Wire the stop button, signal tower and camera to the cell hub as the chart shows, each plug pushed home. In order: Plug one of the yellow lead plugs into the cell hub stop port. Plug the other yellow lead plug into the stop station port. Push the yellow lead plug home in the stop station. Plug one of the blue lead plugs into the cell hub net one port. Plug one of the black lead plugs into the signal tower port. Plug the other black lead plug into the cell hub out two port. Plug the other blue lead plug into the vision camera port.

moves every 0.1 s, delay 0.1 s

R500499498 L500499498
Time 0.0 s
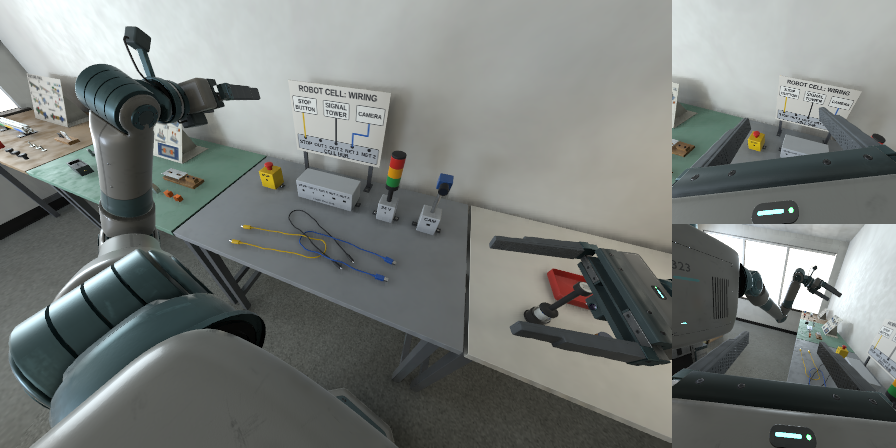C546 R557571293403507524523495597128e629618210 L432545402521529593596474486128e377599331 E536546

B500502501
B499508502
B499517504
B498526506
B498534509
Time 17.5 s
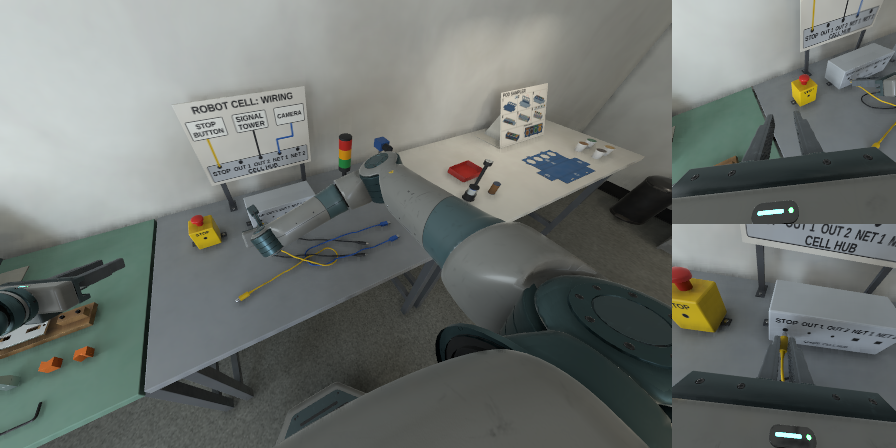C547 R427653393464558573590500544014e526577362 L360614326491557582599500511036e351605193 E474547

R500499502
R499499504
R499499505
R498499506
R498499507
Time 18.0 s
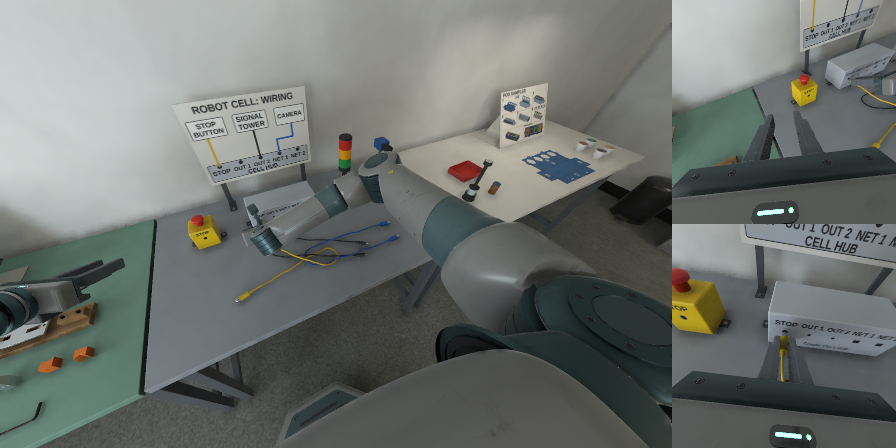C547 R427653395464558573590500544014e525577362 L360614326491557582599500511036e351605193 E474547

R497498507e494496500
R497498508
R496499510
R496499511
R496499512
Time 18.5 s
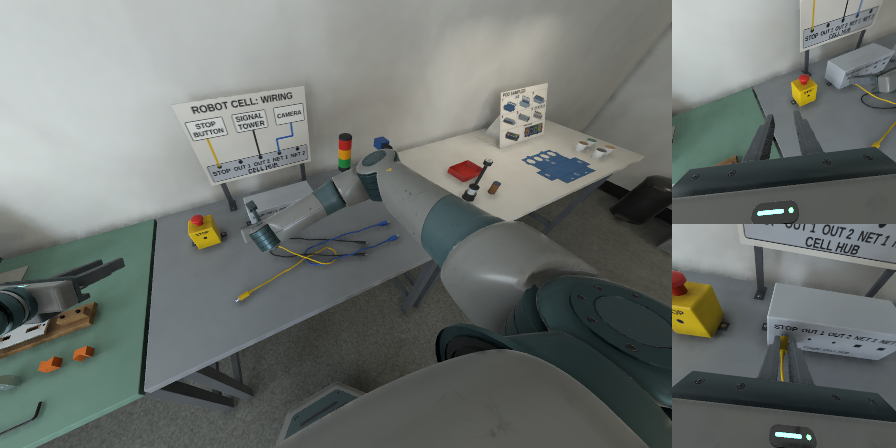C547 R425653397465559573590500544014e524575362 L359613326491557582599500511036e350605193 E474547

R495499513
hold
hold
R498499506
R500499503
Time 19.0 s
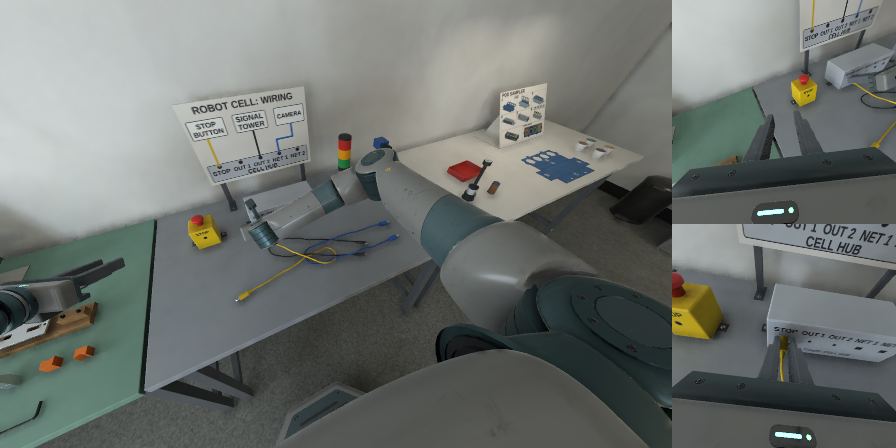C547 R424653399465560572590500544014e523575363 L359613326491557582599500511036e350606194 E474547

R501499501
R502499500
R502499499
hold
hold
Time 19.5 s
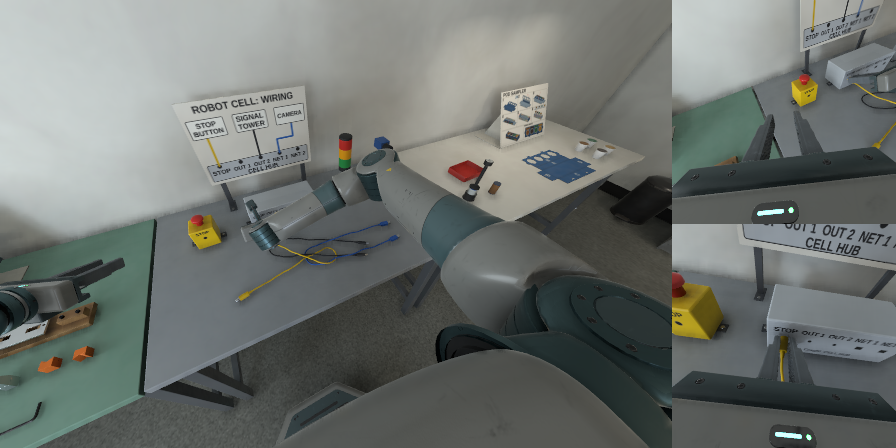C547 R425653398464559573590500544014e524575362 L360613326491557582599500511036e350605193 E474547

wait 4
R502498499
hold
hold
R502498499500500500517
hold
hold
hold
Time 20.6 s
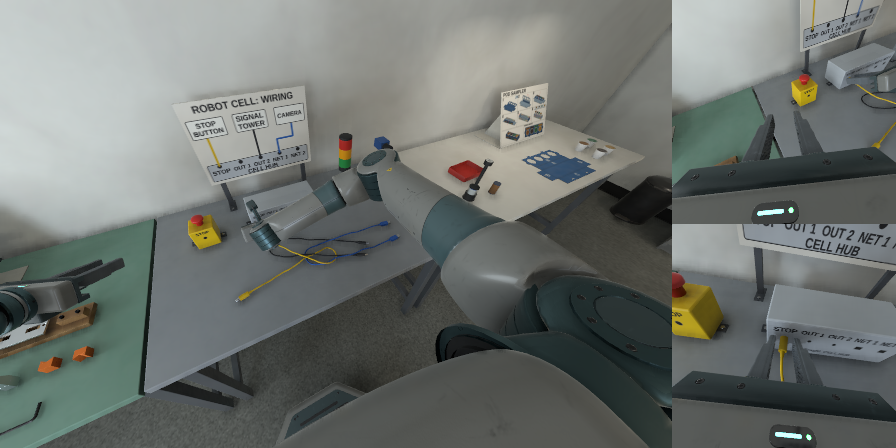C547 R425653398464558573590500544031e524575362 L360613326491557582599500511036e351605193 E474547

R501498499500500500505
R504491493
R507482485500499500500
R510474474500494500500
R511471468501487500500
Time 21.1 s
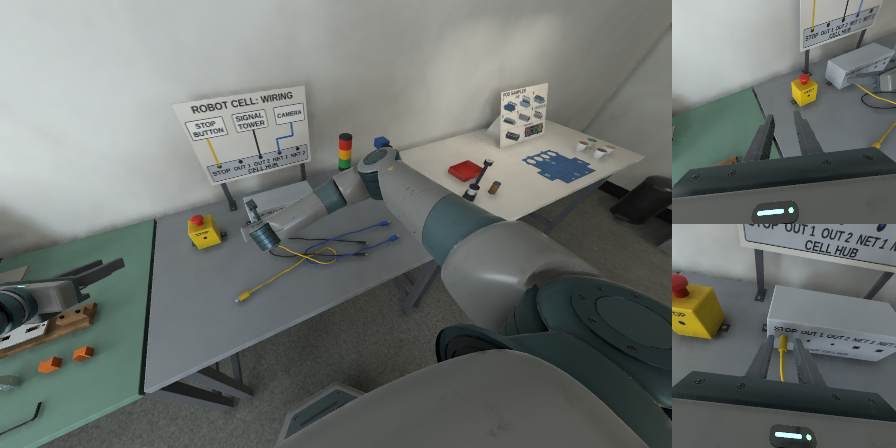C547 R426651396464559573590500544036e525574362 L360613326491557582599500511036e351605193 E474547

R509475467501481500500
R507482470500477500500
R505487472500476501500
R504490473500475501500
R504491473500475501500
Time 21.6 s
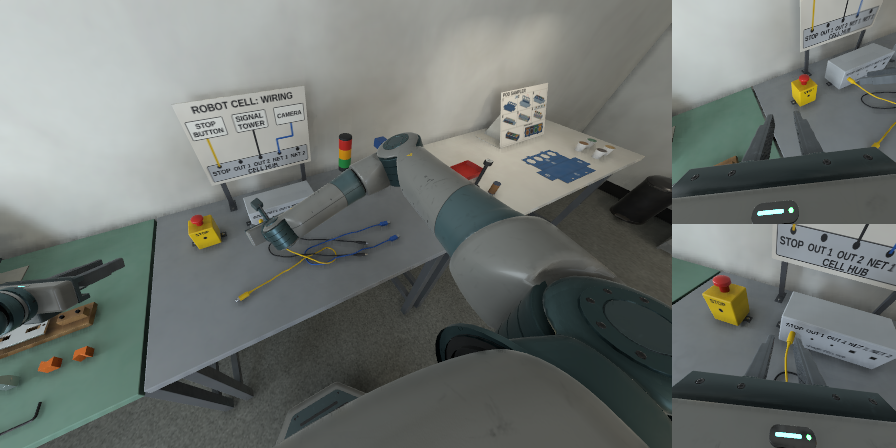C547 R429642384448558563577500564036e537566366 L360613326491557582599500511036e350605193 E474547

R504492473500475500500
R504495472500475500500
R503495472500474500500
R503498471499474500500
R503498472499474501500
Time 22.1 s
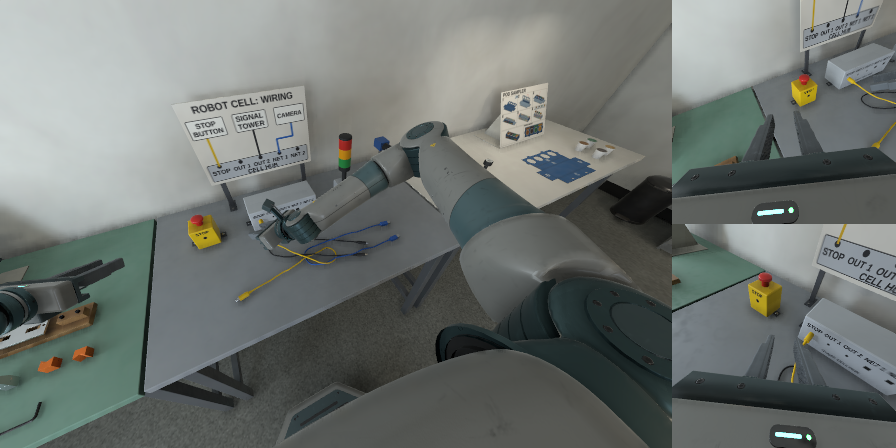C547 R430639373430558541551500586036e549561367 L359613326491557582599500511036e350605193 E474547

R504499472499475501500
R504500471500475501500
R504500471500475500500
R503501472500475500500
R502502472500475500500
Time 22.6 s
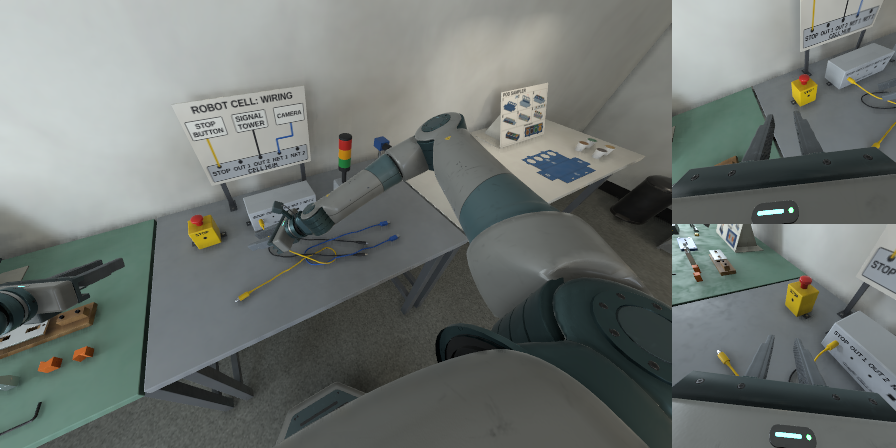C547 R430639362419557514518500598036e556556367 L359613326491557582599500511036e350605193 E474547

R503504472500475500500
R503505473500475501500
R504506474500474500500
R504507475500475500500
R504507476500475500500
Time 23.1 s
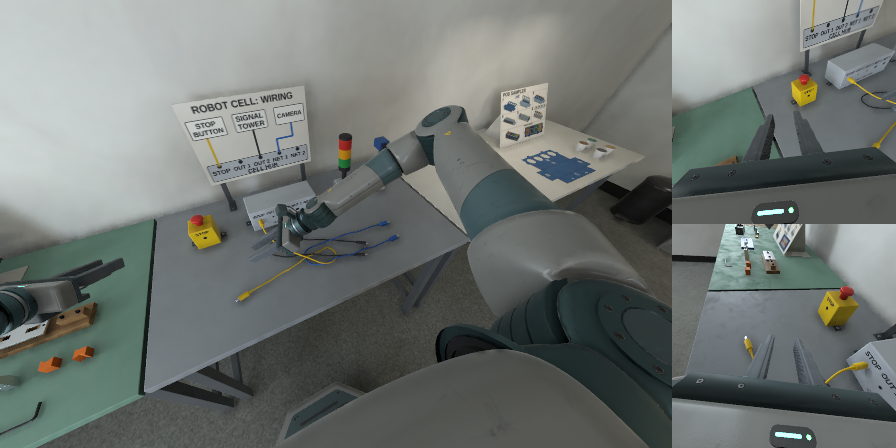C547 R431641351419557486483500599036e555554368 L359613326491557582599500511036e350605193 E474547

R504509476500475500500
R503511477500475500500
R504516475500476500500
R504521474500479500500
R504523477500486500500
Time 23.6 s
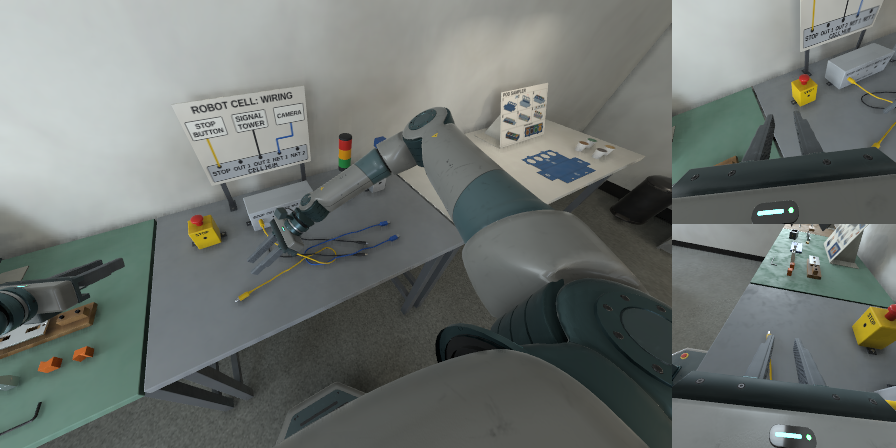C547 R432646342429557459450500587036e548555368 L359613326491557582599500511036e350605193 E474547

R503522482
R503515489
R502508494
hold
hold
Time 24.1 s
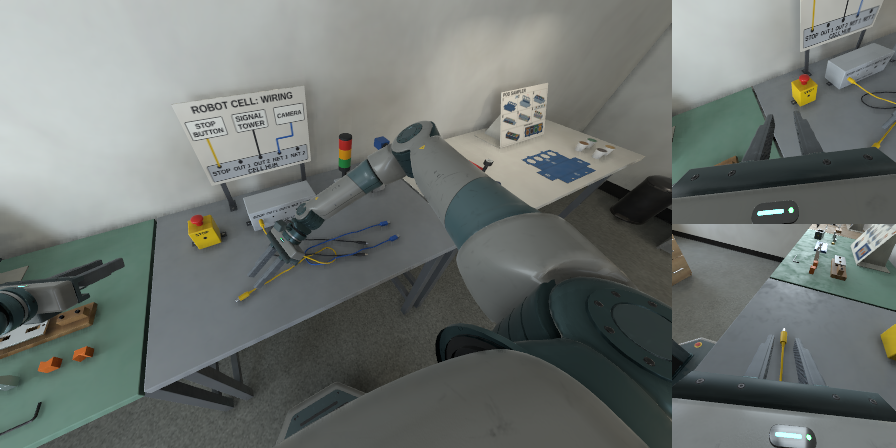C547 R433653335434557451440500580036e544562367 L359613326491557582599500511036e350605193 E474547

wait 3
R501499500
hold
hold
R498500498500499501497
R495502495500499501496
R490505491499498501500
R486508487
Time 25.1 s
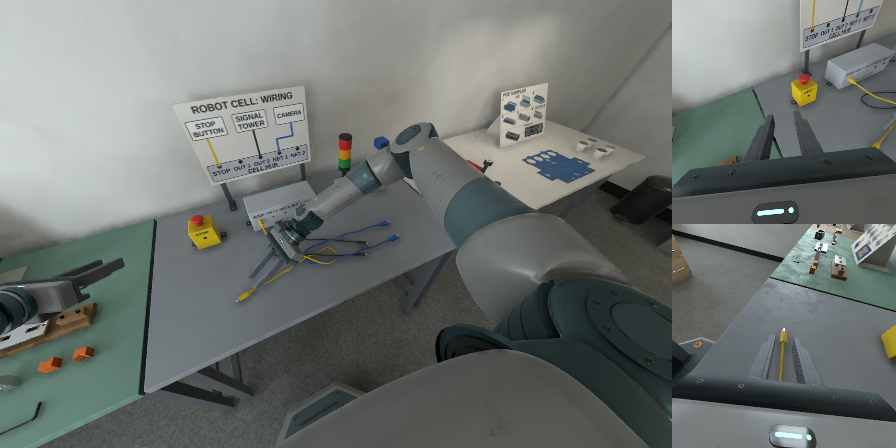C547 R432654335434557450439500580032e543563367 L359613326491557582599500511036e350605193 E474547

R483512484499498500500
R482514484500498500500
R484516486
R489517490
R494515494
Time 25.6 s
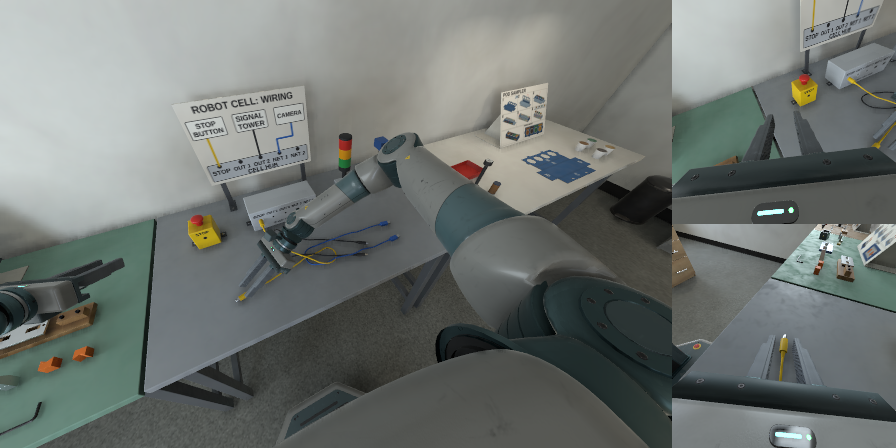C547 R425659329436556448437500578032e536568366 L359613326491557582599500511036e350605193 E474547

R498511498500500501500
R500506499
hold
hold
R501499499500500500468
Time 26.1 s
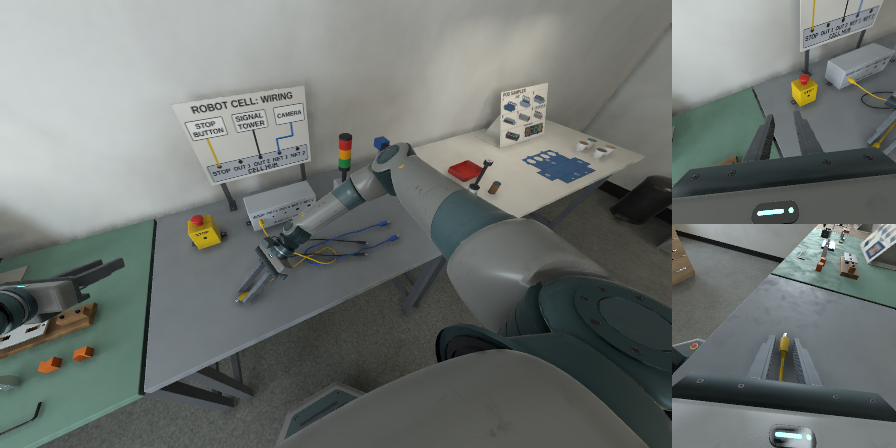C547 R424663328436556448437500578032e534573364 L360613326491557582599500511036e350605193 E474547

hold
hold
hold
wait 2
R500489501e495488502
R498477503501502499500e496477504
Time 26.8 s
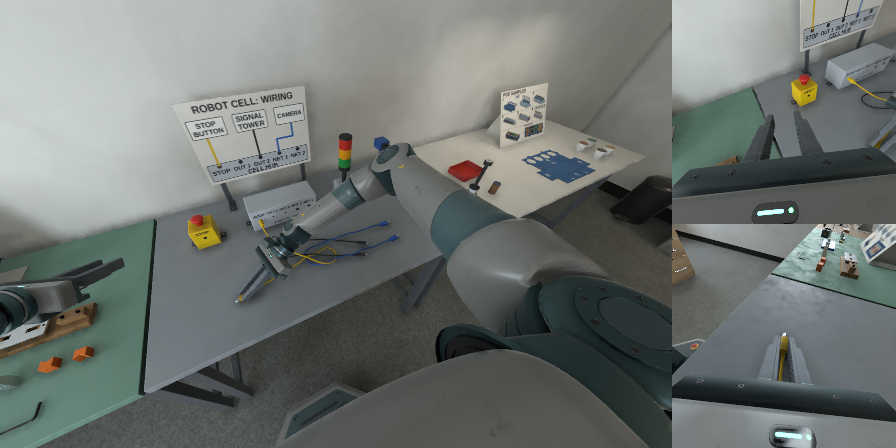C547 R424663328436556448437500578014e534573364 L359613326491557582599500511036e350605193 E474547

R493463506501508499500e501466506
R490456509501515499500e506465506
R488457510500521500500e510469505
R488461511500524501500
R489467511500525501500
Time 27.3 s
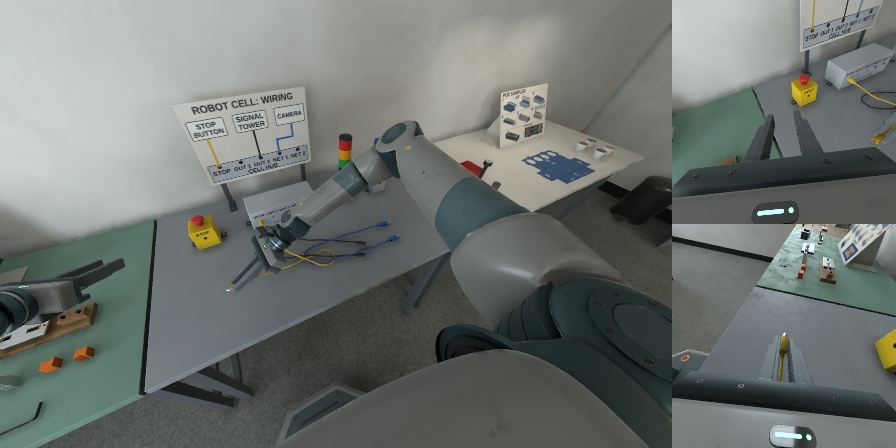C547 R420650331429557459450500587014e535561367 L360614326491557582599500511036e351606193 E474547

R488470511500526501500
R487471512500526500500
R486472513500526500500
R485473514500526500500
R484476515500526500500
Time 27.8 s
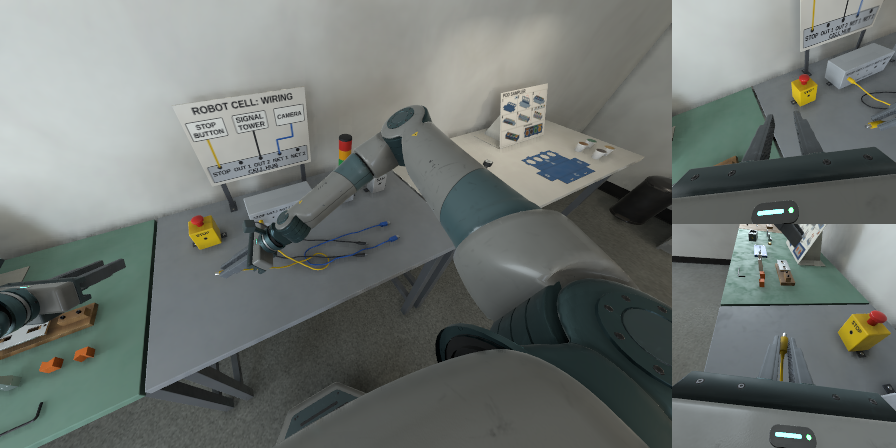C547 R414638336419557487484500599014e537554367 L359614326491557582599500511036e351606193 E474547

R482480516500526500500
R480484519500526500500
R478489520501526501500e468507494
R477494521501526501500e465515492
R477500520501526501500
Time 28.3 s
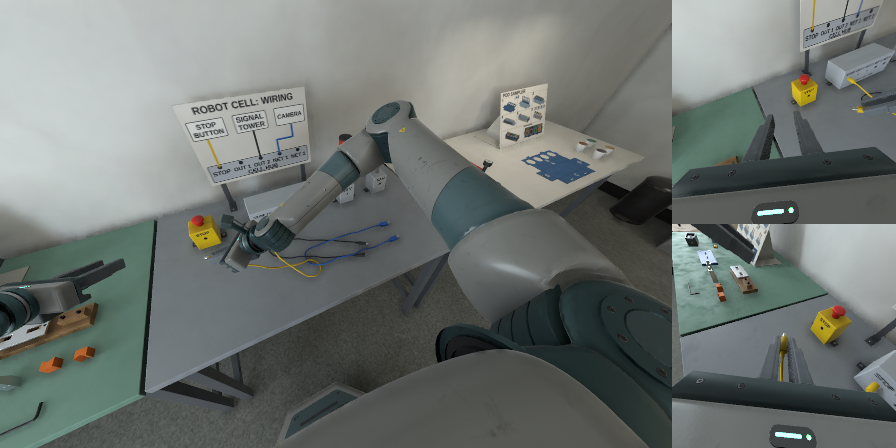C547 R406631343419557516520500598014e528550366 L359614326491557582599500511036e351605193 E474547

R478505520500526500500
R480512519500527500500
R481516517500527500500
R483520515501527500500
R484522514501526500500
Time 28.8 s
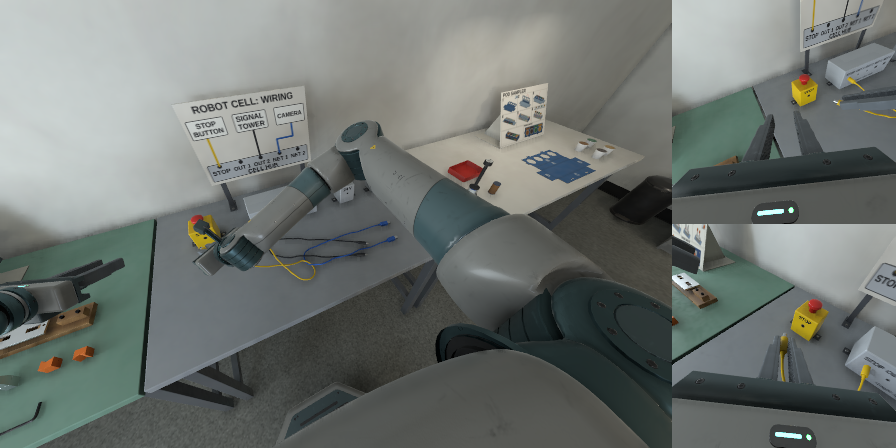C547 R397635351431557544554500584014e512559361 L360613326491557582599500511036e351605193 E474547

R486524513501526500500
R487526513500526500500
R487526514500526501500
R486527517500526501500
R482526526501521500500
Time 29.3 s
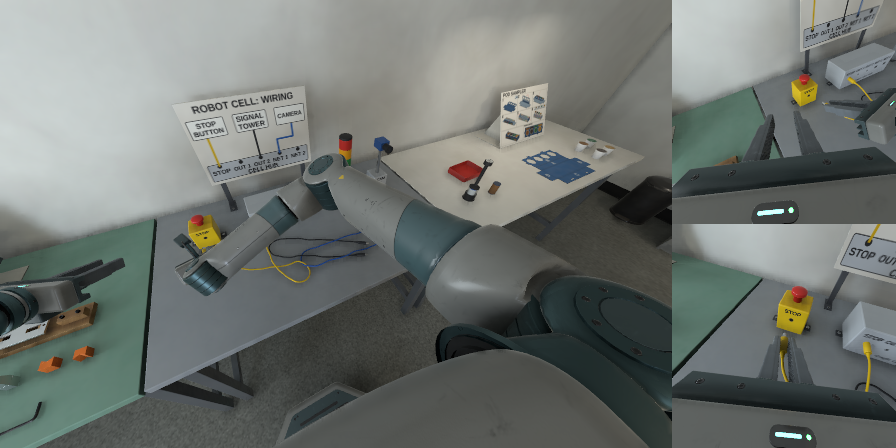C547 R391645357451557566580500560014e494571351 L360613326491557582599500511036e351605193 E474547

R478524535501516500500
R479516536
R484508531500504501500
R491502520
hold
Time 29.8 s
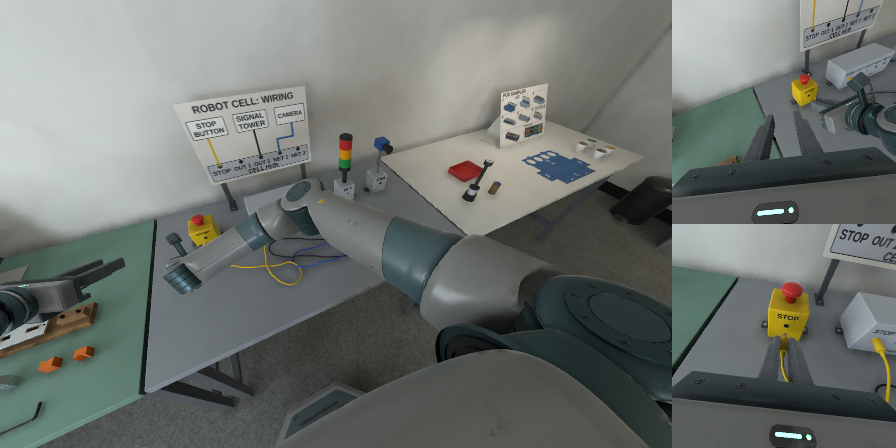C547 R383653370464557574590500544014e483580340 L360614326491557582599500511036e351606193 E474547

hold
hold
hold
R500498501
R499498502
R498498504
